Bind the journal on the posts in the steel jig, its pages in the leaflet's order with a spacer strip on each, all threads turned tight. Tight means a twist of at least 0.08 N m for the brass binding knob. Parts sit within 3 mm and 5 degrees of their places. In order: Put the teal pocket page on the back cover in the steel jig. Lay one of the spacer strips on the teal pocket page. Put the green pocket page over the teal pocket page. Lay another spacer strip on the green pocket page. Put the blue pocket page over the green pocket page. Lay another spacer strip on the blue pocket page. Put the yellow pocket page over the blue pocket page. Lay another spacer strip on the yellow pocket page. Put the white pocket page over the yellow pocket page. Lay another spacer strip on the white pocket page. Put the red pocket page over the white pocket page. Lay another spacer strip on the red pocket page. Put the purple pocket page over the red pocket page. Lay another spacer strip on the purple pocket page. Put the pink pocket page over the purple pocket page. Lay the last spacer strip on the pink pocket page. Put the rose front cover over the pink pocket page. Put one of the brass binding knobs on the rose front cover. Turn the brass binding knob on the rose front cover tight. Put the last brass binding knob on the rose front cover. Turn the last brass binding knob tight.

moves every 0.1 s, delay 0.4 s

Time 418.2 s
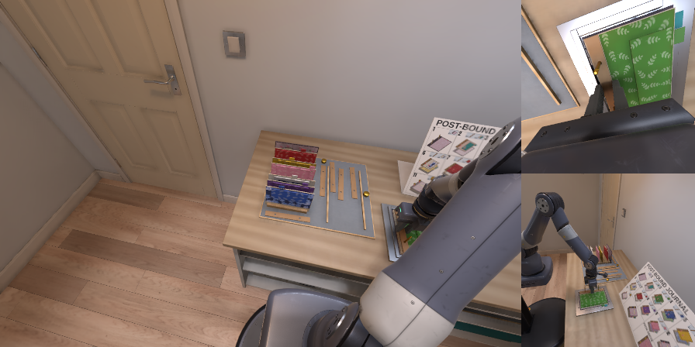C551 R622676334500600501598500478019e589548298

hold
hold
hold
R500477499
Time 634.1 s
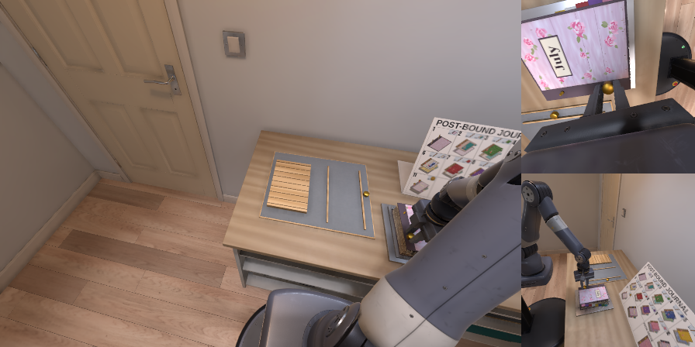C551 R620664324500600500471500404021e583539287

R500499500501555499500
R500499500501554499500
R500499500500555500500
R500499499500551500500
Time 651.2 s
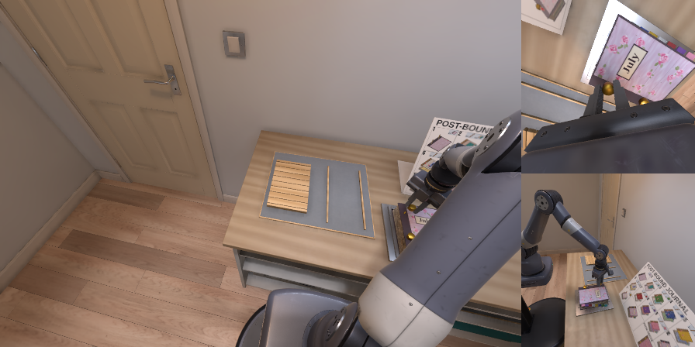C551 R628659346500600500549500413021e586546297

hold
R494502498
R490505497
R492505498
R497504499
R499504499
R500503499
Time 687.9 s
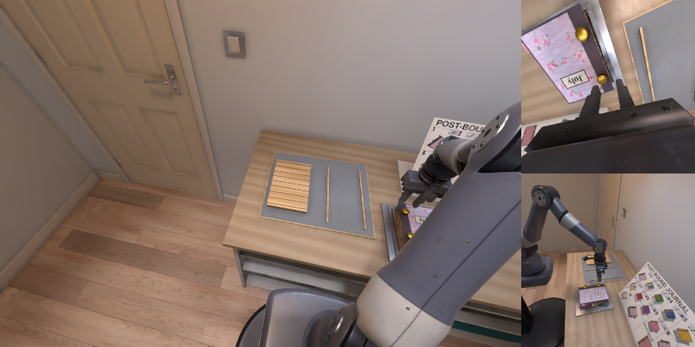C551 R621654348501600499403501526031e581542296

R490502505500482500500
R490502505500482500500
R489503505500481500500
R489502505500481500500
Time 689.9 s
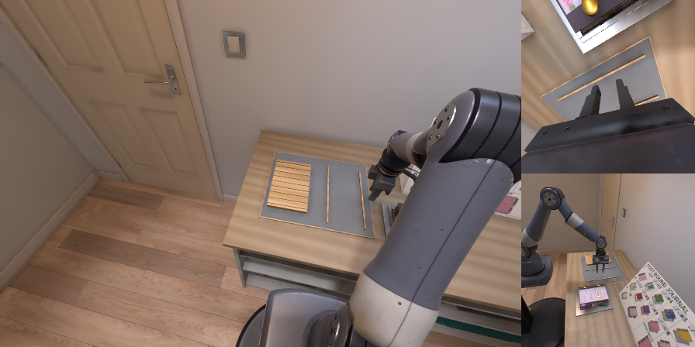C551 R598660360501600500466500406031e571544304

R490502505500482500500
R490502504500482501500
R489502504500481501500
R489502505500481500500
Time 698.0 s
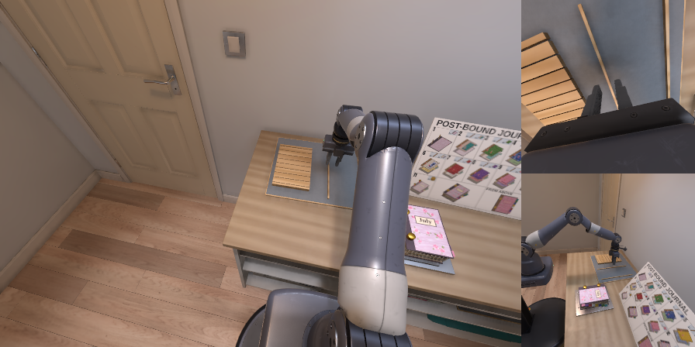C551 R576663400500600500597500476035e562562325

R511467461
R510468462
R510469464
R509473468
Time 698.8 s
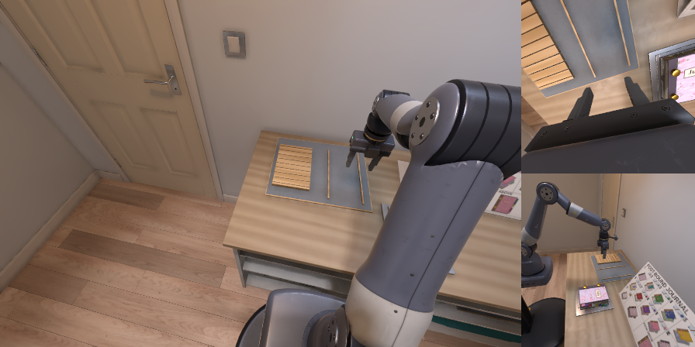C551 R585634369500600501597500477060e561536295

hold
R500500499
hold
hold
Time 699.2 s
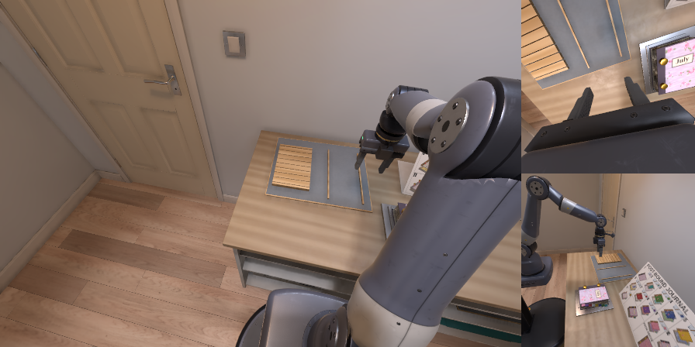C551 R586630364500600500597500477060e561534292

hold
hold
hold
hold
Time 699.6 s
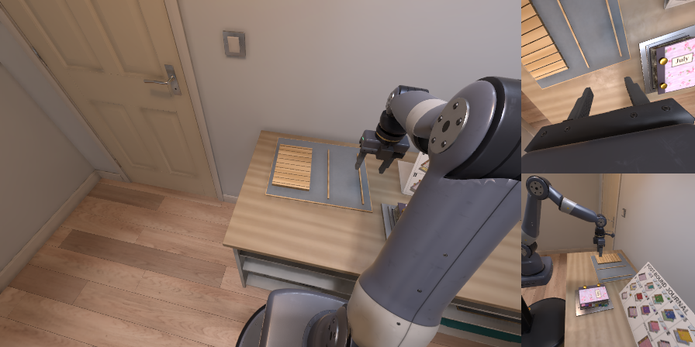C551 R586630363500600500597500477060e561534292

hold
hold
hold
hold
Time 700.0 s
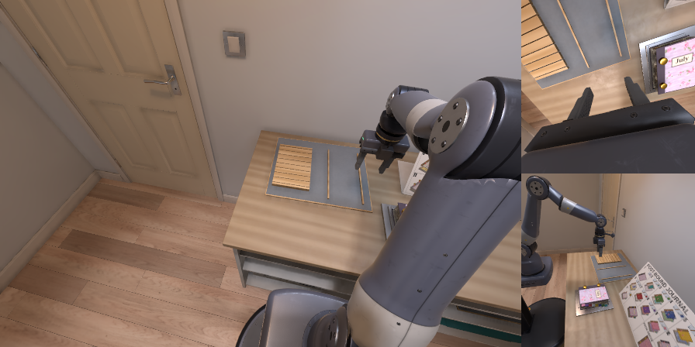C551 R586630363500600500597500477060e561534292

done
